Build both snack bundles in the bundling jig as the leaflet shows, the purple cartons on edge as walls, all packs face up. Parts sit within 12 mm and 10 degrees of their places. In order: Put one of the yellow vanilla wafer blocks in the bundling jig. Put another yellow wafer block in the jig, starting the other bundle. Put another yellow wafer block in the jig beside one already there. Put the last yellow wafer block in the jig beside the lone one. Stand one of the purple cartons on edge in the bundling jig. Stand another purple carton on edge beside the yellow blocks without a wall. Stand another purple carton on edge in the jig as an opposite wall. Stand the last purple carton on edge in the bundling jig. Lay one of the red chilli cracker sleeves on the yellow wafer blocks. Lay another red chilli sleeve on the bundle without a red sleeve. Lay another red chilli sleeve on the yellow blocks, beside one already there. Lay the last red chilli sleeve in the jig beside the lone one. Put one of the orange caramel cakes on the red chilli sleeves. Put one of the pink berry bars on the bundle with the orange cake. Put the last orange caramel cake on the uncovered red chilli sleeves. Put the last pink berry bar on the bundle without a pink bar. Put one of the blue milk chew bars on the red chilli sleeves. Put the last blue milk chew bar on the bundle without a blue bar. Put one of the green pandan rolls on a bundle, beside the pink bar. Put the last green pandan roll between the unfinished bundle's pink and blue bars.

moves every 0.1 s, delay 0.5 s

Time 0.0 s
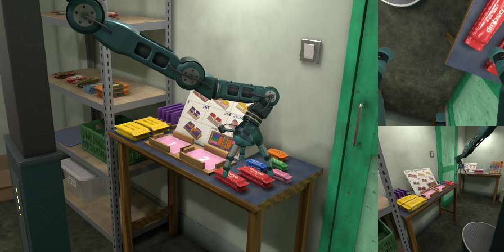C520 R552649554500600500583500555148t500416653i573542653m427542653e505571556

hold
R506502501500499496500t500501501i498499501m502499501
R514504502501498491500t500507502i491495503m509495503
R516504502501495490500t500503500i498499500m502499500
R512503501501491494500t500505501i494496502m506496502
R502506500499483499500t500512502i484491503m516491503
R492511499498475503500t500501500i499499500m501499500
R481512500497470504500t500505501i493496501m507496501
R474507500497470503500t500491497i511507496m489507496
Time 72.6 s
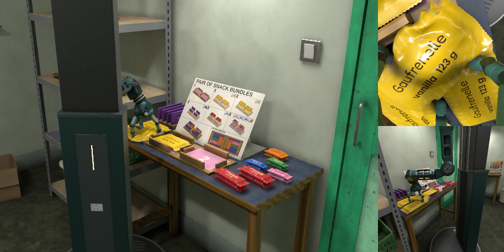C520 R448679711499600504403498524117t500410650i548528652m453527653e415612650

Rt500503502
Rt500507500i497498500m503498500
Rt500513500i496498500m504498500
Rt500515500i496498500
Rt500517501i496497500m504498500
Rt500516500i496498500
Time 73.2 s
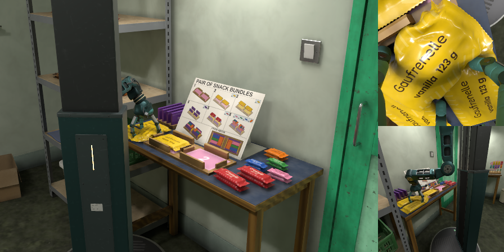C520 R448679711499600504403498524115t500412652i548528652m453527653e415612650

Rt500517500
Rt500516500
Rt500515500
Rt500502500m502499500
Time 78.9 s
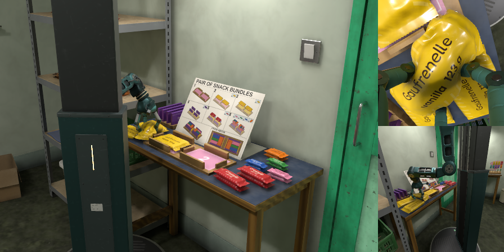C520 R453672709500600507404499526055t500457653i529517652m474515653e414612647

hold
hold
hold
hold
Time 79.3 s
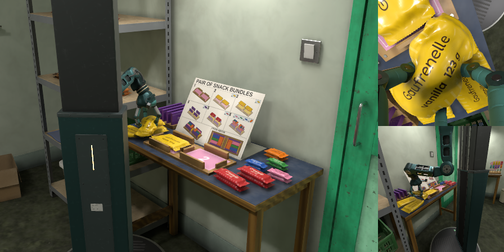C520 R453667709500600501404500528055t500457653i529517652m474515653e415612651

R500500500
hold
hold
R507493494500505500500
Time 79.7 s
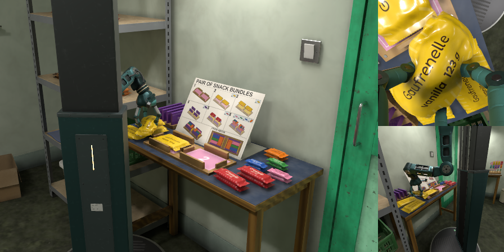C520 R453667709500600500404500528055t500457653i529517652m474515653e416612651

R516487487500511500500
R527487478499519500500
R535491470499526500500
R539495466499529500500
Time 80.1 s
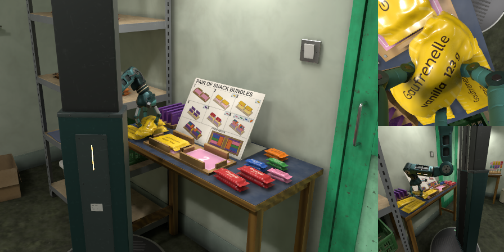C520 R453667709500600500404500528055t500457653i529517652m474515653e416612651

R540497465499530500500
R540498465498530499500
R541498465498530499500
R541499465498529499500
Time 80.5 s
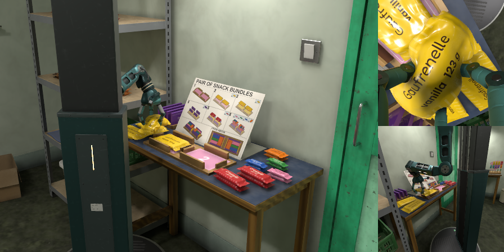C520 R463663701499600500414499551055t500457653i529517652m474515653e416612653

R541499465498529499500
R540500465498529499500
R540500465499529499500
R540500465499528498500
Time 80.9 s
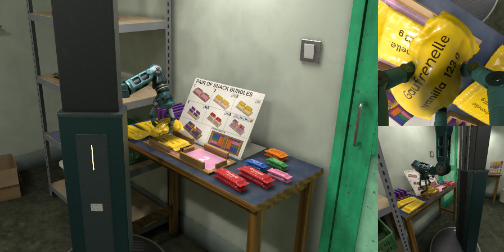C520 R479662687499600500443500582055t500457653i529517652m474515653e421612658

R540499465499527498500
R540499465499526498500
R539499464499527498500
R536500464500529498500
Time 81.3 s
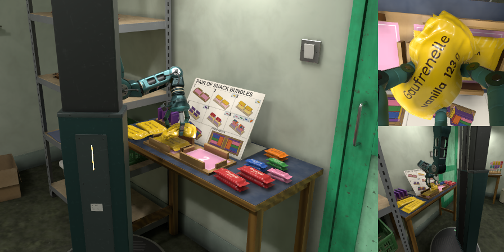C520 R496662672499600499481501598055t500457653i529517652m474515653e434610662

R533501466500531498500
R525504471500531499500
R517506478501530500500
R508508486501526501500
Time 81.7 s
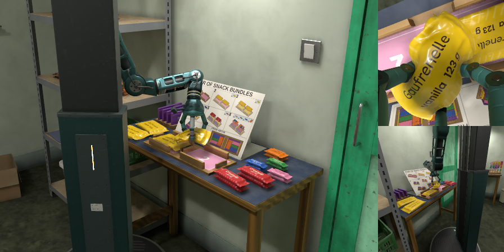C520 R513662658501600499520501598055t500457653i529517652m474515653e451605662

R503507492501519501500
R500504497501510501500
hold
R499499500500501500500
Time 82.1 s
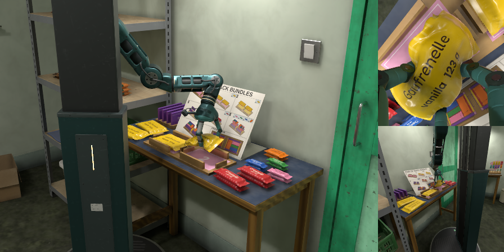C520 R523664647501600499555500583055t500457653i529517652m474515653e465597658

hold
R500500500
hold
hold
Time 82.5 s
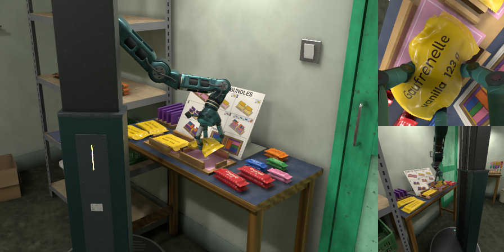C520 R525666644500600500573500568055t500457653i529517652m474515653e474590655

hold
R499506500500498499500
R499513500501497498500
R498517500502497497500
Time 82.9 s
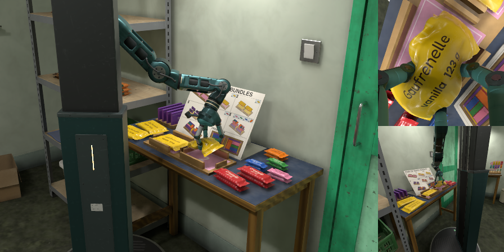C520 R525666644500600500574500568055t500457653i529517652m474515653e474590655

R499517500501497497500
R499517500501498497500
R500515500
R500509499501499499500
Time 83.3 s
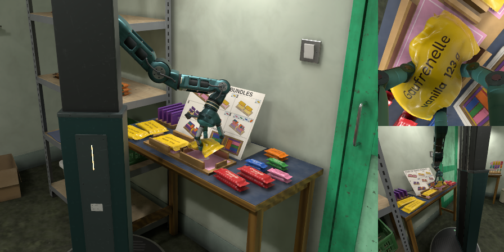C520 R525669644501600501572498569055t500457653i529517652m474515653e474591655

hold
R500500500
hold
Ri499500500m500500499
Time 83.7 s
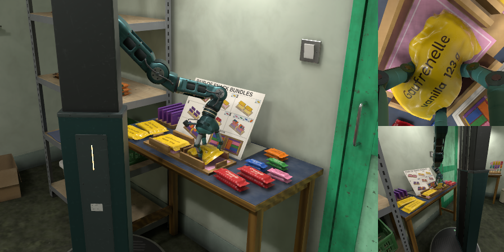C520 R524675644505600503570495571055t500457653i529517652m474515653e473592655

Rt500496500i506504501m492504501
R500499500t500485500i519511501m479512501
Rt500478499i527516500m471517500
Rt500482499i524514499m475514499
hold
Ri506503499
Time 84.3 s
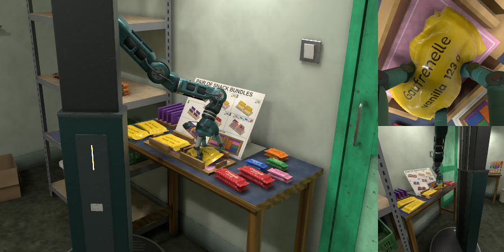C520 R524677644505600503569494572057t500456653i530517653m473516653e473591654

hold
Rm497502499
hold
hold
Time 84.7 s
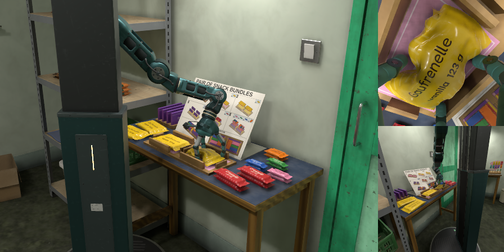C520 R524676644505600503569494572113t500434652i557533653m445532653e473591654

Rm497502499
hold
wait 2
Rm497502499
hold
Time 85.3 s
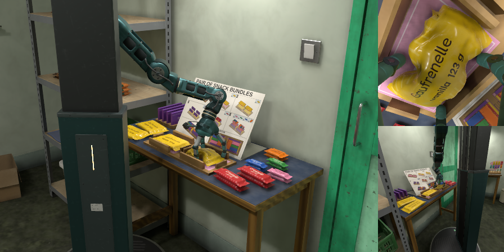C520 R524676643505600503570494571117t500433652i558534652m442533653e473591654

Rm496502500
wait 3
R501489500499501501500
R499479499499502502500
R494475499498503504500
R489480499498503505500m501500500
R492488499499502503500m502499500
R496496499
R499500500500501501500m502499500
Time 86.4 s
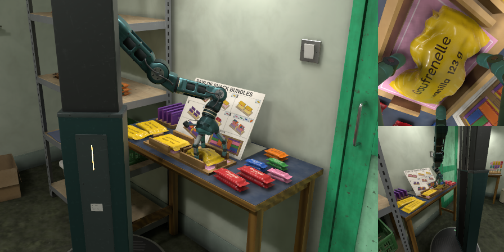C520 R525673643505600502571495571118t500433652i558534652m441534653e473592654

R500500500
hold
hold
R499501500t500502500i498499500m502499500
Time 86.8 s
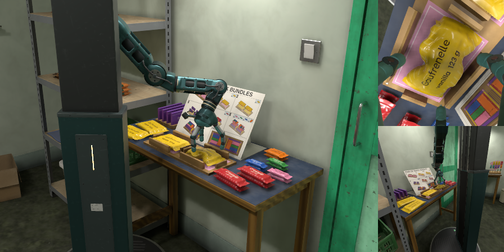C520 R522666643501600500573499568118t500433652i558534652m441534652e470594655

R498502500t500507500i493496500m507496500
Rt500511500i489494500m511494500
Rt500510500i489494500m511494500
Rt500507500i489494500m511494500
Rt500504500i489494500m511494500
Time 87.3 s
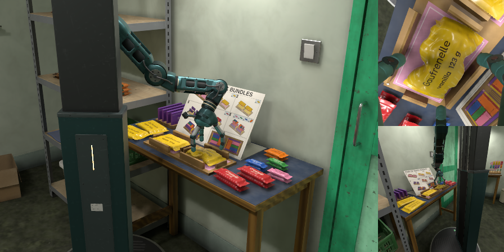C520 R522666643500600500574500568117t500433652i558534652m442534652e470594655

R500500500t500504500i490494500m511494500
Rt500506500i490494500m510494500
Rt500510500i490494500m510494500
Rt500512500i490494500m510494500
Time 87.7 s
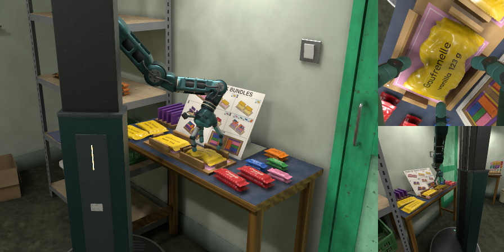C520 R521667643500600500574500568093t500444652i547527652m453527652e470594655

Rt500512500i490494500m510494500
Rt500512500i490494500m510494500
Rt500512500i490494500m510494500
Rt500512500i491495500m509495500
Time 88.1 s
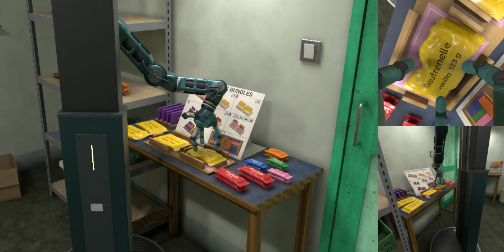C520 R521667643500600500574500568074t500449652i537521652m463521652e470594655

Rt500512500i495497500m505497500
Rt500503500i498499499m502499499
Rt500504498i493496497m507496497
Rt500502500i499499500m501499500
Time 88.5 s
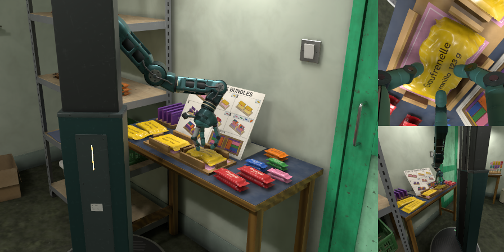C520 R521667643500600500574500568043t500466652i524514653m477514653e470594655

R500503500t500504501
R500507500499500500500
R500509500t500501499i498499499m502499499
R500510500t500502499i500500501m499500500
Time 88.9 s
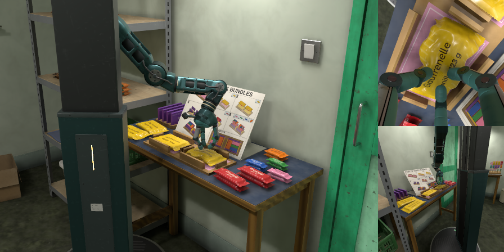C520 R521667643500600500574500568025t500477652i517510652m483510652e470594655

R500510500t500501500i501500500
R500510500
R500507500i498499499m501500500
R499504500t500503499i494496498m505497498
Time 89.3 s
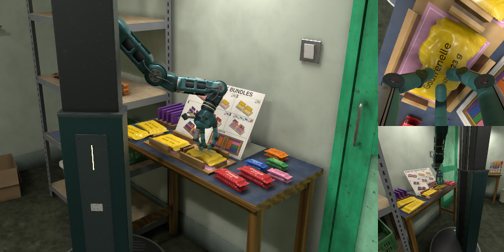C520 R521669643500600500574500568021t500480653i516509652m485509652e471593655

Rt500504498i493496497m506496497
Ri495497498m504497498
Rt500500499i499499500m501500500
Rt500498501i502501502m499501502
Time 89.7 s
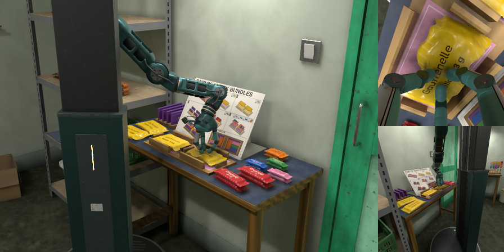C520 R521673643500600499574501568019t500482652i516509652m485509652e473591655

hold
Ri502501501m498501501
hold
hold
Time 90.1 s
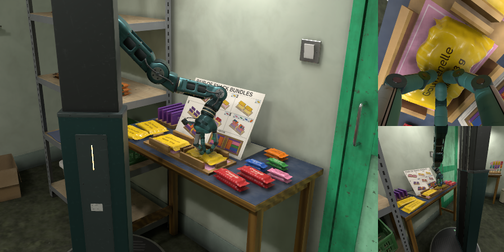C520 R521674643500600500574500568010t500484651i510506650m489506650e473592655

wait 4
Ri501501501
hold
hold
hold
R499501499t500498501i502501501m498501501
R498501497t500493501i507504501m493504501
R498501495t500486501i514508501m487508501
R497501495t500485500i515509500m485508500
R497501496t500486501i514508500m486508501
R497501497t500490501i511506500m489506501
Ri508505500m492504500
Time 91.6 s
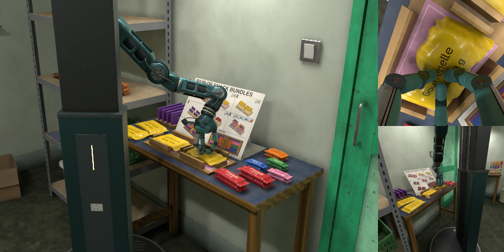C520 R521674643500600500573500568015t500483652i513507652m487508652e472592655

Rt500494500m494503500
R500500499t500497500i502501500m498501500
Rt500504499i494497499m506496499
Rt500510498i487493497m514492497
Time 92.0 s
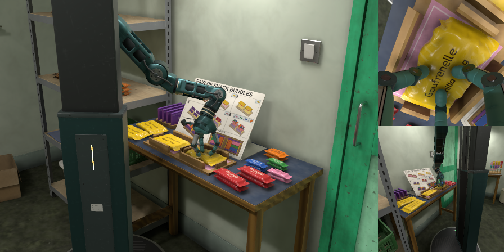C520 R520674641500600500574500568046t500469652i527515652m473516652e471593654

Rt500513496i482490494m518489494
R500494500t500509498i487493496m513493496
R500486500t500492503i508504503m492505503
R500482500m486508505
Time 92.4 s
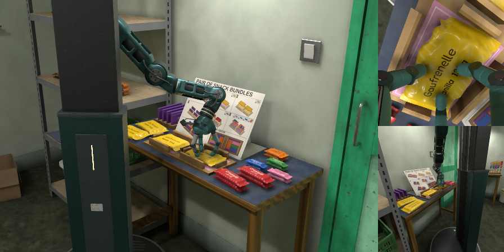C520 R520674640500600500574500568055t500466652i531518652m468518652e471593654

R500487500m484509505
Rm494503502
Rm499500500
R500500501
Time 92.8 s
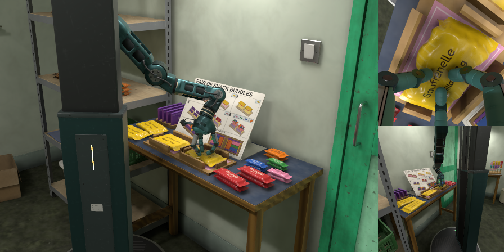C520 R520672640500600500574500568022t500478649i516509647m484509648e470594654

hold
hold
R500496500
R500494500
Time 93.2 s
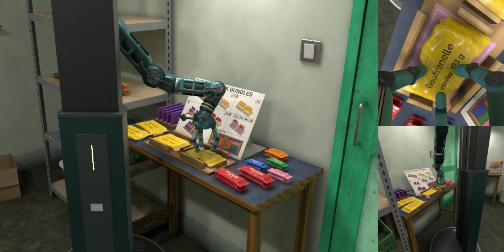C520 R520668640500600499574500568051t500467653i529516652m469518653e469595654

R499495500
hold
hold
R500500500
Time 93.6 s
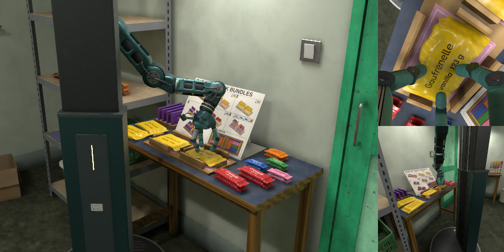C520 R520668640500600500574500568050t500467653i529517652m470517653e469595654

hold
hold
hold
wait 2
R501508500501500500500
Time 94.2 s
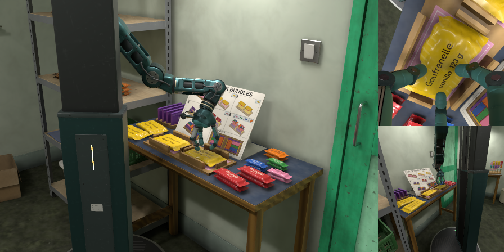C520 R520666641500600500574500568050t500467653i529517652m470517653e468595654

R501516501
R502520501
R502518502
R501511501
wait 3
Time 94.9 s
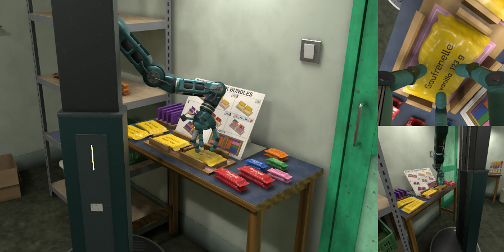C520 R520671641500600500574500568050t500467653i529517652m470517653e470593654

Rm501500500
hold
R501501500500501500500t500499500
R502500500500503500500
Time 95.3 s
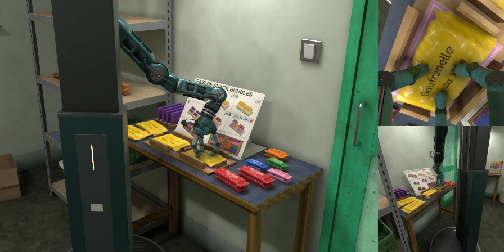C520 R520674641500600500574500568050t500467653i529517652m471517652e472592654

R504500499500504500500
R504500499500503500500
R502500499500502500500
R501499500i500500501
R501496500m499501501
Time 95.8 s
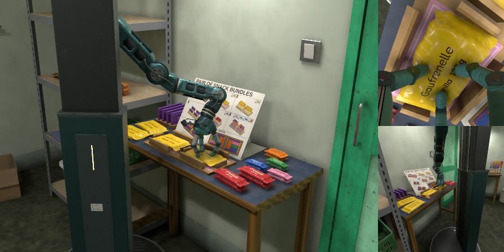C520 R521674641500600500575500566050t500467653i529517652m472516652e473591654

R501491500
R500485500
R499482500
R499488500
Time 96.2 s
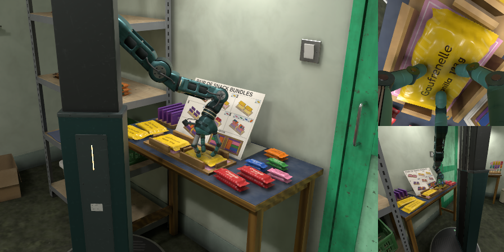C520 R522674641500600500577500564050t500466653i529517652m472516652e475590653

R499495500i500500499
hold
hold
hold
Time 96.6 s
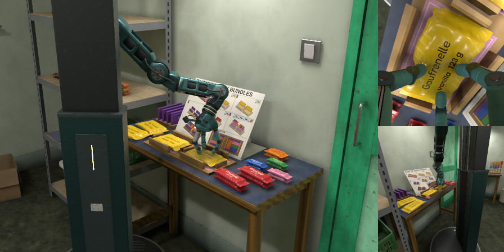C520 R522670641500600500577500564050t500466653i529517653m471517653e473591653

R499498496500494497500t500498500i502501500m498501499
R497497492500489494500t500493500i507504500m494504499
R488498494500487489500t500488500i511506500m489506500
R479499499500489485500t500484500i514508500m485508500
R467498511502495483500t500482500i516509500m484509500
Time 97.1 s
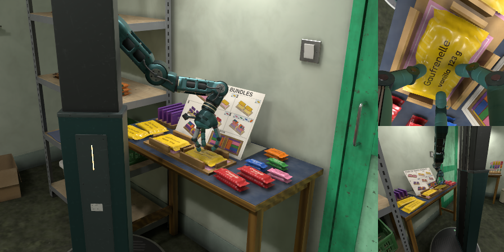C520 R522668641500600500577500564050t500466653i529517652m471517653e471593653

R458496522505503482500t500482500i516510500m484509500
R451494531509509482500t500482500i517510500m484509500
R446493537511513484500t500482500i516509500m484509500
R444494539513516487500t500483500i516509500m484509500
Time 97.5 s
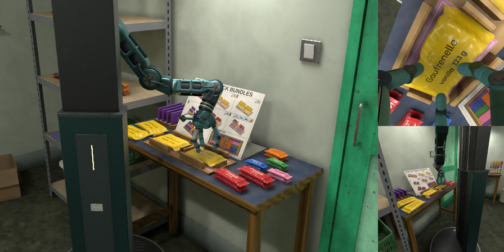C520 R520667639508600501568494573063t500460653i534520652m466520652e462599653

R444497540515518491500t500489500i512507500m488507500
R445500540515519495500t500493500
R445502541515519500500t500496500
R447504543514519505500
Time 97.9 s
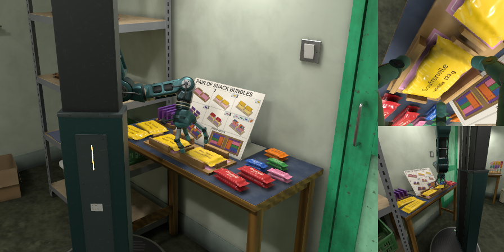C520 R502664648536593508565469569113t500434653i556532653m444532653e424612655

R450506544512519508500t500500499
R453507545509519512500
R455507545507519515500t500501500
R456508547505518518500
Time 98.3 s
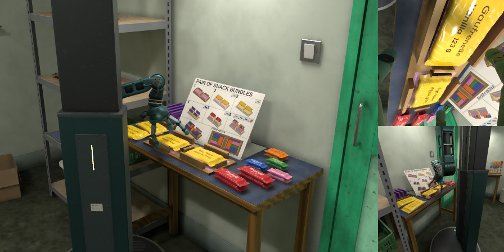C520 R479663665549586514575450543145t500419653i571541653m430540653e398610650

R456509550502519520500
R456508551500519522500
R457508551498519524500
R462507545497516522500
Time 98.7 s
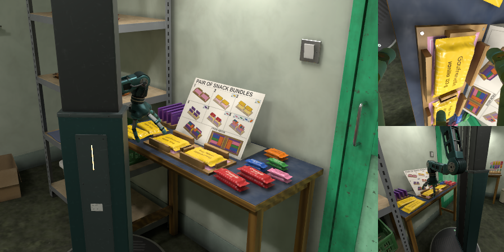C520 R459665682543589513589456513146t500419652i571541653m430541653e396609640

R471505535497512517500
R482503521498508511500
R492502509
hold
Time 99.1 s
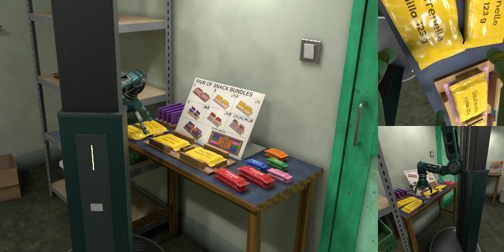C520 R440668702520598506597481487146t500419653i571541653m430540653e409612644

R499500500500500501500
hold
hold
R499510499500498500500
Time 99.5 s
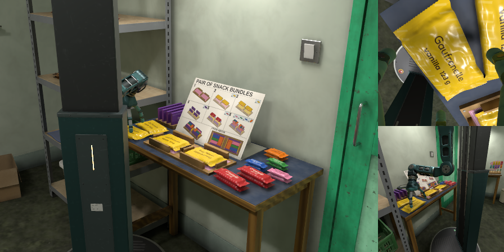C520 R430670714501600500596499472146t500419653i571541653m430540653e415612651

R498521498500497500500
R498526498500497500500
R499523499
R500514500
